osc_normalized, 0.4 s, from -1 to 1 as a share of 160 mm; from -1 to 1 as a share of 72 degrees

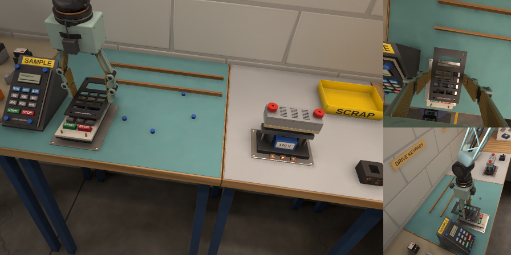R 652 -96 85, 2 -1 -100, 1 -100 1, 104. Camera -35 -448 669, 71 5 -70, 13 -99 6

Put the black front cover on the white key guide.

[-0.277, 0.052, -0.078, 0.002, -0.004, -0.008, -0.12]
